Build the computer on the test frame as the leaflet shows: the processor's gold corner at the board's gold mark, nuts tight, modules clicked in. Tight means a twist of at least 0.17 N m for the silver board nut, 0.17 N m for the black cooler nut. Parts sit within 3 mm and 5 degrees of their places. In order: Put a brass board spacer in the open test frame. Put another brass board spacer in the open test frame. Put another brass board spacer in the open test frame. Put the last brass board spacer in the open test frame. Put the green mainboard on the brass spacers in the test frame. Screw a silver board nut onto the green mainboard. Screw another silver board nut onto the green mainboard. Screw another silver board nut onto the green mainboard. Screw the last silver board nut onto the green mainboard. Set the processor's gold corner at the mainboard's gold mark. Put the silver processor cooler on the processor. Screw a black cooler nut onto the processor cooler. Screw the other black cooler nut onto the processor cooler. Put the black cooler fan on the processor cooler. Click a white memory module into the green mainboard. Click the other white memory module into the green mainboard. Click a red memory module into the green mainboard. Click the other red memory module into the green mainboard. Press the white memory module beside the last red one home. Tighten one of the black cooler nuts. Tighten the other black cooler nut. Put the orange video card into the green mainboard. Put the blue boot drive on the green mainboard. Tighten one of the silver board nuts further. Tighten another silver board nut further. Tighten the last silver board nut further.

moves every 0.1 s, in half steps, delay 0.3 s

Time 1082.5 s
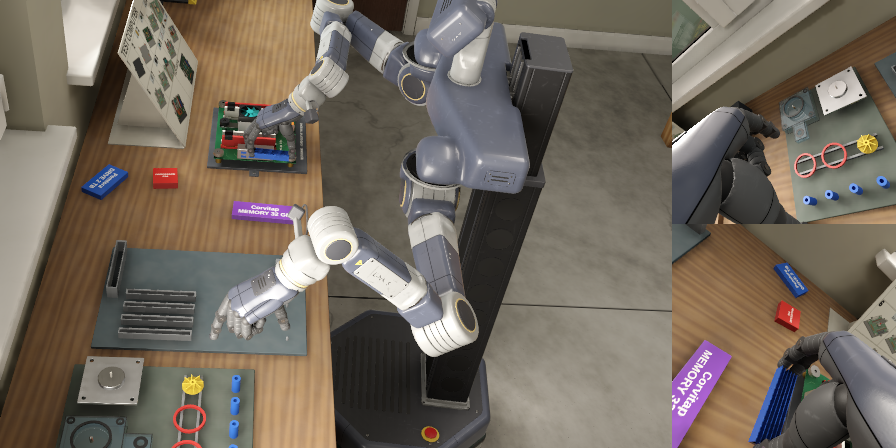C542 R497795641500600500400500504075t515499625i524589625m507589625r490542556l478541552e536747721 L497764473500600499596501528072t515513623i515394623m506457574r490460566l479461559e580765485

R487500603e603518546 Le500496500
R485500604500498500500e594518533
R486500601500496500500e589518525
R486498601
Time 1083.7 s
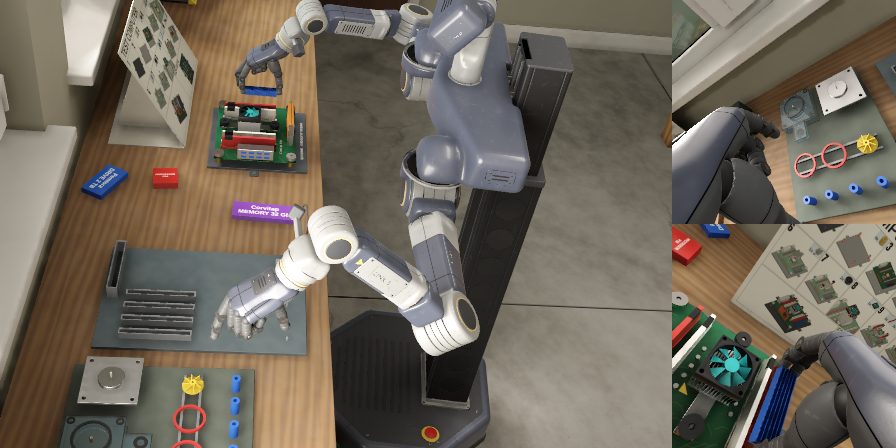C542 R486798709500600500400500497075t515499625i524589625m507589625r490542556l478541552e584762739 L497764473500600499596501528072t515513623i515394623m506457574r490460566l479461559e580764485

R502530503
R502508499
hold
hold
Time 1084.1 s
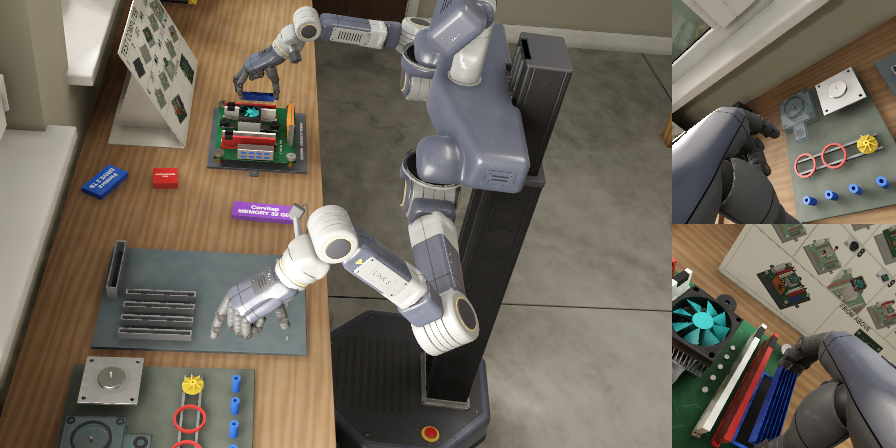C542 R485810716500600499400500495075t515499625i524589625m507589625r490542556l478541552e586769737 L497764473500600499596501528072t515513623i515394623m506457574r490460566l479461559e580764485

hold
hold
hold
hold
hold
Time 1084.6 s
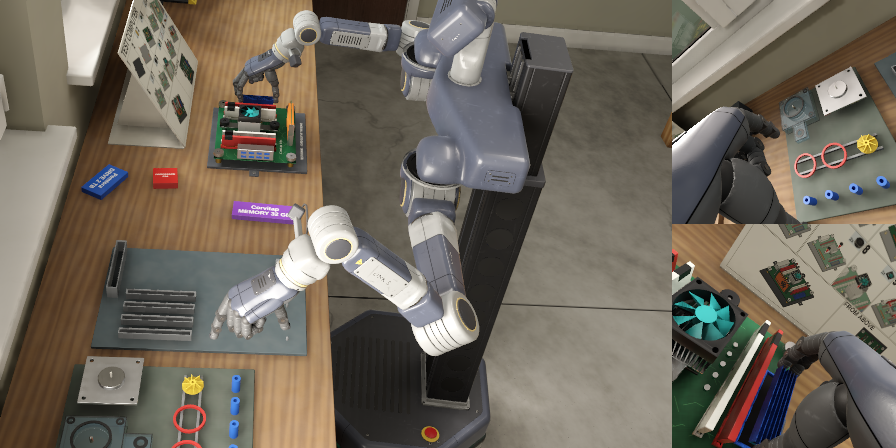C542 R485810716499600500400499495075t515499625i524589625m507589625r490542556l478541552e586769737 L497764473500600499596501528072t515513623i515394623m506457574r490460566l479461559e580764485

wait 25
R501504502497500499500
R501508502494500499500e497500499
R500508500492502498500
R500508500492502498500
R501510502
R503510501497500499500
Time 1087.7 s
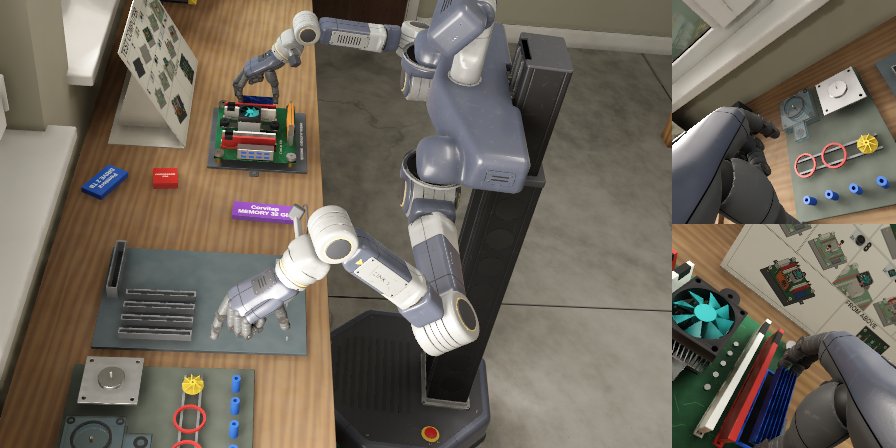C542 R485812716500600497400500495075t515499625i524589625m507589625r490542556l478541552e586769737 L497764473500600499596501528072t515513623i515394623m506457574r490460566l479461559e580764485

R503510501
R502510499
R502508499
R503508501
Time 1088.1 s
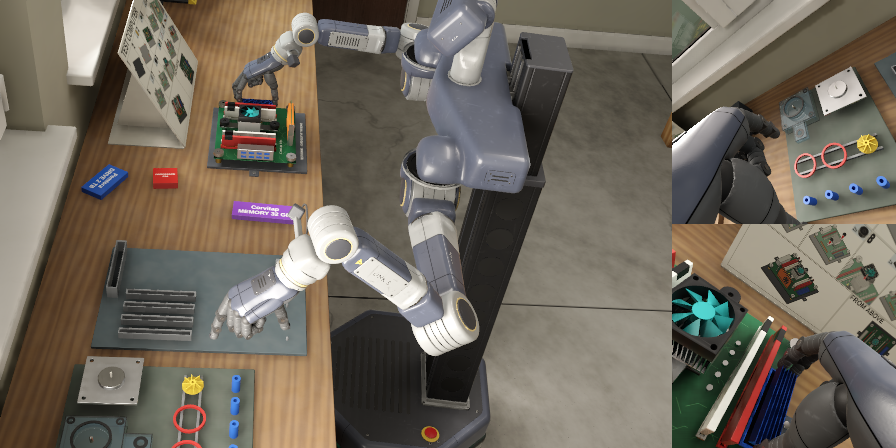C542 R485814716501600493400501496075t515499625i524589625m507589625r490542556l478541552e586771737 L497764473500600499596501528072t515513623i515394623m506457574r490460566l479461559e580764485

hold
hold
hold
hold
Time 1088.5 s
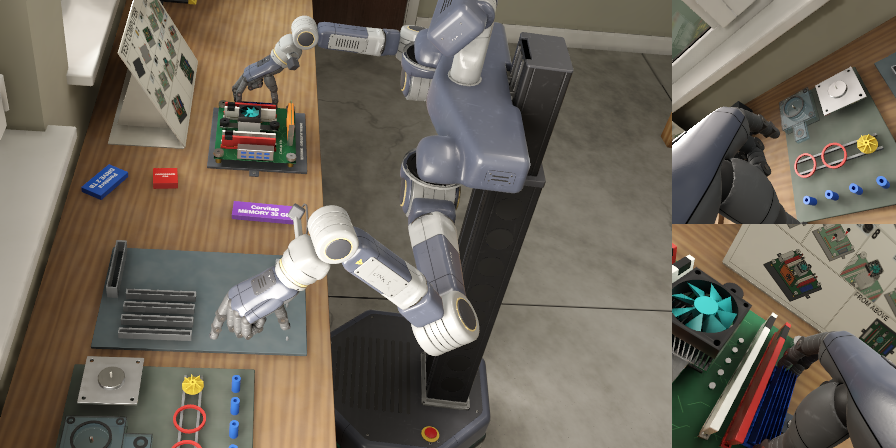C542 R485816715501600493400500496075t515499625i524589625m507589625r490542556l478541552e587772737 L497764473499600499596501528072t515513623i515394623m506457574r490460566l479461559e580764485

hold
R501500502500500500500
hold
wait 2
R503500501500500500500
